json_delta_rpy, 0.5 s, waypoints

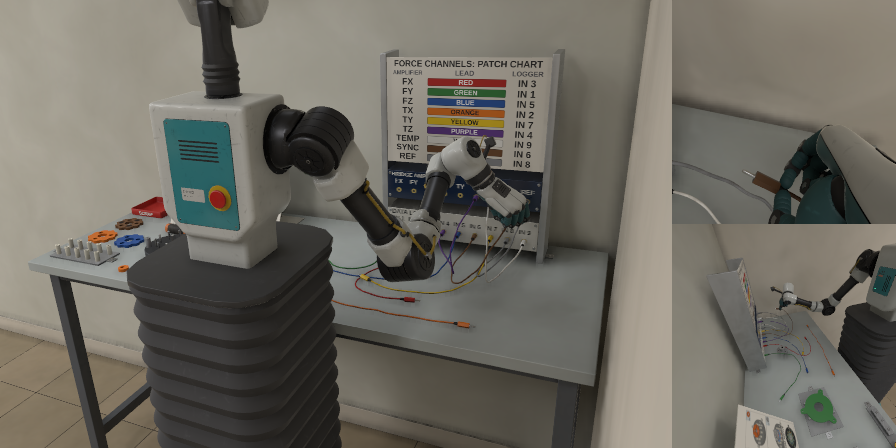R 487 -450 177, 37 -2 -93, -24 -97 -7, 0, tips 17 36 107, 19 53 107, 6 45 65, -10 41 58, -21 41 53. Base. Camera -927 -660 736, 84 40 -36, 42 -91 -5

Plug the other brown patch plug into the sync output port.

{"arm": {"position": {"x": 106.0, "y": 30.0, "z": 1.2}, "rotation": {"roll": -0.2, "pitch": -2.4, "yaw": 10.3}, "thumb": {"thumb_x": 1.0, "thumb_y": 6.9, "thumb_z": -2.9}, "index": {"index_x": 1.3, "index_y": -6.4, "index_z": -2.6}, "middle": {"middle_x": 0.0, "middle_y": 0.0, "middle_z": -2.2}, "ring": {"ring_x": -0.6, "ring_y": 1.5, "ring_z": -2.2}, "little": {"little_x": 0.0, "little_y": 1.0, "little_z": -1.0}}, "base": {"forward": 0.0, "left": 0.1, "turn_left": 0.0}}
